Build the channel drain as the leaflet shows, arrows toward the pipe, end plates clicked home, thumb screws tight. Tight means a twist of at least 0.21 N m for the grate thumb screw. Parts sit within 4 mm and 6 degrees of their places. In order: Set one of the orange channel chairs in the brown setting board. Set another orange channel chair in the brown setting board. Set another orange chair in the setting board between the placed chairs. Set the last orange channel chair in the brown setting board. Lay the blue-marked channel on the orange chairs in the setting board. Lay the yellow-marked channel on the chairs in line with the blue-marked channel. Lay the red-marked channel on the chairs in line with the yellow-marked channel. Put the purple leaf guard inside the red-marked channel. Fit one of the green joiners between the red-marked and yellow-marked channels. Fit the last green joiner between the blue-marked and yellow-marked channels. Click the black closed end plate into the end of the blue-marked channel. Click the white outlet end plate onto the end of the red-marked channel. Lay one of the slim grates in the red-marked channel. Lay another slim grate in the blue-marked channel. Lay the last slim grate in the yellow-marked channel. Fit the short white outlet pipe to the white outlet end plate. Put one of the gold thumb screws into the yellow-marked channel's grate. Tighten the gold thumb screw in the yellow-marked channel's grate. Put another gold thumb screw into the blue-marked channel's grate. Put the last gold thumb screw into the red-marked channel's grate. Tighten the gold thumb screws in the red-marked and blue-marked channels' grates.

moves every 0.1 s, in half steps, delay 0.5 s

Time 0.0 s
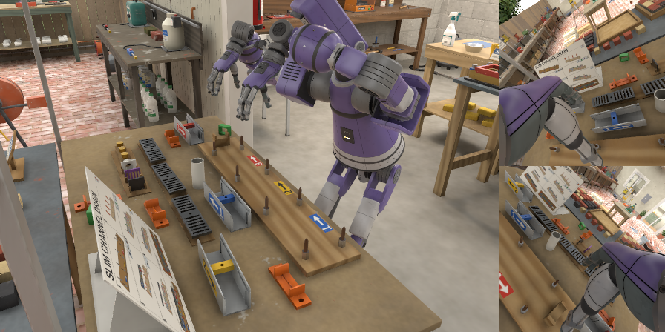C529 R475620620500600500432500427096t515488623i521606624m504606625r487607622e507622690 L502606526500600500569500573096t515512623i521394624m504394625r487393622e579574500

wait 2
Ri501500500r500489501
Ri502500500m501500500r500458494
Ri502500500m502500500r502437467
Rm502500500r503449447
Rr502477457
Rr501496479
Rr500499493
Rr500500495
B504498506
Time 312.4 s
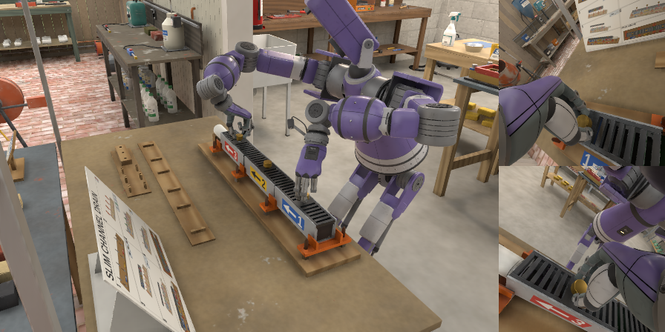C529 R487652583500600500597500522020t514529624i524564626m506564625r490540562e493594639 L535652484501600501548499588019t516472624i524439625m506436625r490460564e615597472

R500502500500592500500r500501498 L500500498500592502500r500499497
R500502500498592500500 L500500498502590500500
R500502500498592500500 L500500496502590500500
R500502498500592500500t504518495r500501499 L500500498500592502500r500499498e455502493
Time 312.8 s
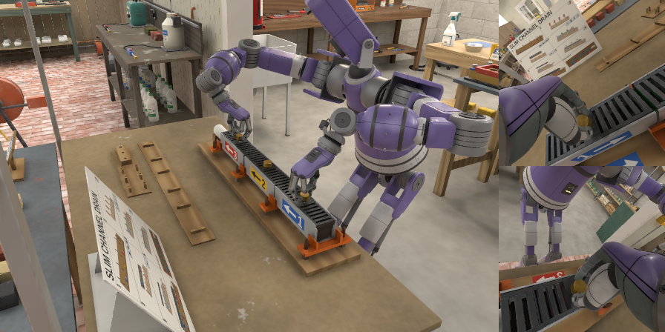C529 R488652583499600500585501448019t514529624i524563626m506563625r490541559e497595657 L536652484501600500595499530019t516471624i524438625m507436625r490460560e632603472

R502502498500590500500e527512542 L498500498502590502500
R502502498498584500500e516530529 L498500498502586500500
R500502498500586500500 L498500498500586500500
R500502498500586500500 L498500500500584500500
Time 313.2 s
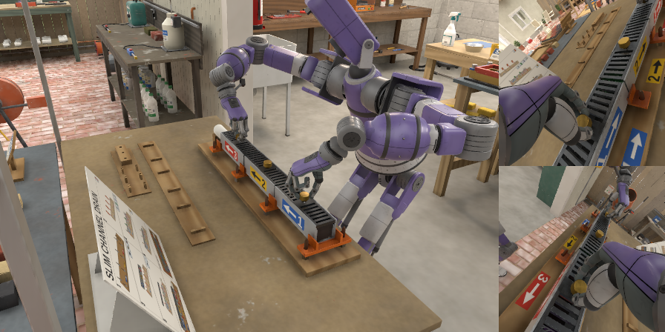C529 R488652583499600500532501405019t514529624i524563626m506563625r490542557e504596672 L536652484501600500593499464019t516471624i524439625m507436625r490459558e631605472

R500502498500588500500 L498500500500586498500e416496509
R498502498500594500500 L498502500500594498500
R498502498500602500500 L496500500500600500500e405490522
R498502498500608500500 L496500500502606500500
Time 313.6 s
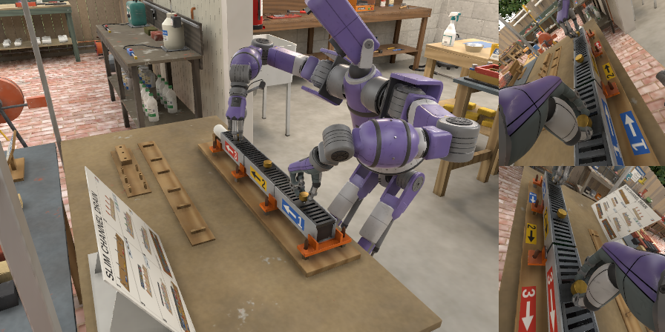C529 R488652583500600501468500405019t514529624i524563626m506563625r490543556e508599679 L536652484500600500552500415019t516471624i524439625m507436625r490458556e618605471

R498502498502608502500t506518495m500493497 L498500500500608498500e414490532
R498502498502610502500 L496500500500610498500e424472535
R498502498502606502500e471472386 L498500500500604498500e442452536
R498500500502570502500 L498500502500568498500
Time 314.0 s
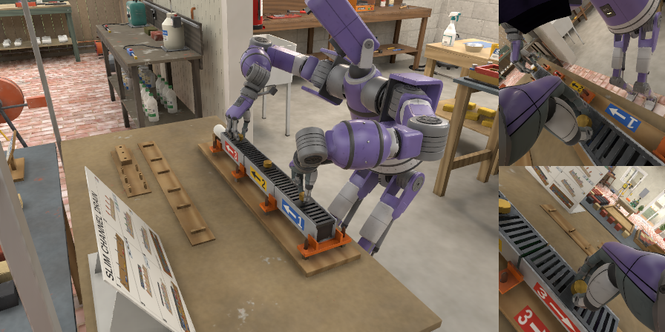C529 R488652583500600500415500448019t513529624i524563626m506563625r490543556e504594672 L536652484500600500486500401019t516471624i524439625m507436625r490458556e600604474

R498500498502530500500 L498500502500528498500
hold
hold
R500502500502496500500t503514496i499492498m500495498 L500500502500496500500t499487496i499506498m499506497r500499500e504492502
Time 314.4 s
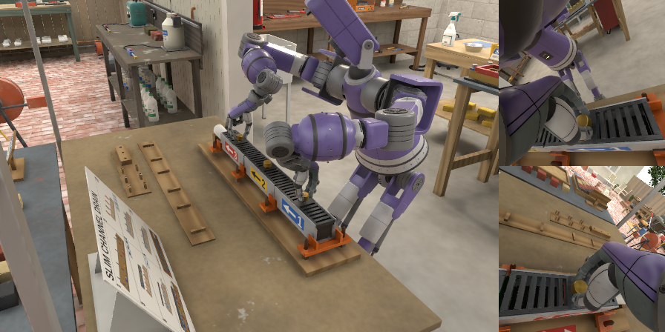C529 R488652583500600499403500523019t514529624i524563626m506563625r490543556e497588650 L536652484500600501421500439019t516471624i524439625m507436625r490458556e585599480

R500502500502488500500t501506499i500497499m500498499 L500500502500490500500t499495499i500502499m500502499
R500500500502478500500t500499500i500501500m500501500 L500500502498478500500t500501500i500499500m500499500r500501500
R498500500500464500500m500501500 L500500502500462500500i500498500r500501500
R500502500500432500500t499498500i499501500m500502500e516510567 L500500502500430500500t501501500i500498500m500498500
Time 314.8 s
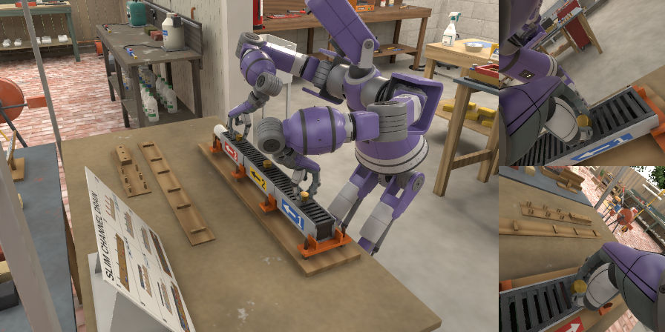C529 R488652583500600499406500535019t515529624i524563626m506563625r490543556e496587646 L536652484501600501414501449019t516471624i524439625m507436625r490458556e583597482

R500502500500404500500t500498500i500502500m500502500 L500500500500398500500t501502500i500498500m500497500
R502500500500392500500t500496500i500506500m500505500r500500501 L500500500500386500500t501503500i500497500m500496500
R502500502500388500500t500497500r500499505 L500502500500382500500t500503500i499497500m500498500
R500498502500398500500t500499500i500503500r500497506e541534580 L500500500500392500500t500501500i499497500r500500501e595490478
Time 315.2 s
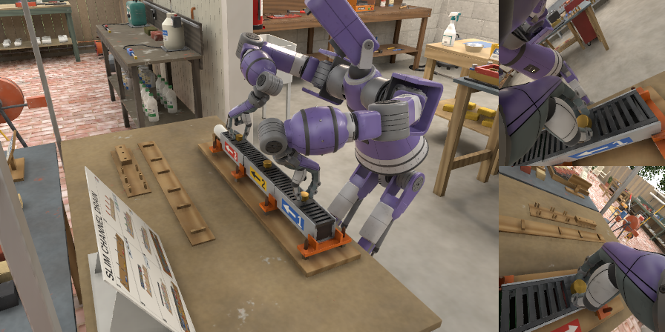C529 R487652583500600500402500520023t515527625i524565626m506564625r490543556e496588650 L536652484500600500424500436022t515473624i524437625m507434625r490458556e585597481

R500500502500404500500r500498507 L500498500500398502500t499500500i500496500r500501505
R500500500498408498500r500499505 L500498500500404502500i500497500r500502506
R498500500498412498500 L500500498500408502500m500499500r500502506e588494496
R498500500498414500500r500500502 L500500498500410502500r500500505
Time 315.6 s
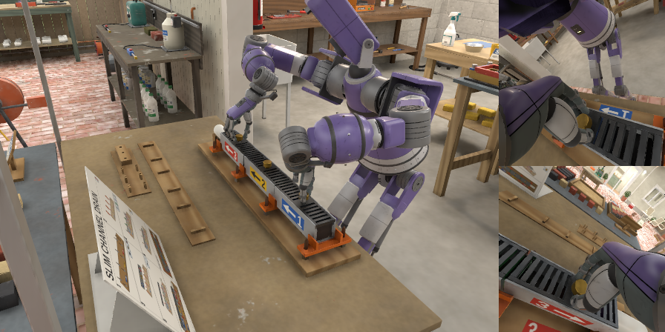C529 R488652583500600501415501447031t515523625i524570626m506568625r490542558e503595671 L536652484501600500493500400028t516476624i524434625m507431625r490458556e600599474

R498500500500416500500 L500500500500412500500
R500498500500418500500e476514471 L500500502500414500500r500499503
R500500500500420500500 L500500500500416500500e544508503
R500502500500420500500 L500500500500416502500r500500501e532524500
